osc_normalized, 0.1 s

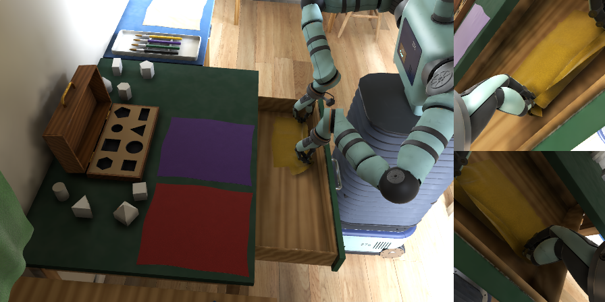R 382 9 737, -33 0 -94, 94 -2 -33, 0, tips 15 42 101, 18 53 105, 5 49 104. L 391 197 736, -33 0 -94, -94 2 33, 0, tips 12 -42 100, 19 -44 106, 3 -40 107. Base. Camera 681 1032 1728, -1 -65 -76, -100 -4 5

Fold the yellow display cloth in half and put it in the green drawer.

[-0.015, 0.002, -0.006, 0.008, 0.017, 0.003, 1.00, 0.000, 0.000, 0.000, 0.000, 0.000, 0.000, 0.000, 0.000, 0.000, -0.015, 0.001, -0.009, 0.000, 0.000, 0.000, 1.00, 0.000, 0.000, 0.000, 0.000, 0.000, 0.000, 0.000, 0.000, 0.000, 0.000, 0.000, 0.000]
